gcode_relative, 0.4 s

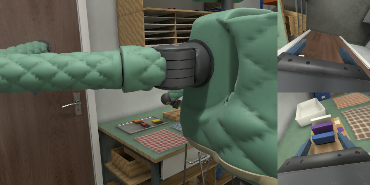R 821 -554 874, 2 -91 -42, -100 -2 1, 89. L 755 467 1159, 0 0 -100, 0 100 0, 110. Base. Camera -430 707 1346, 82 -54 -19, -56 -83 -6

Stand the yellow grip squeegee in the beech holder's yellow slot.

T1 G91 G1 X-0.4 Y17.7 Z17.6
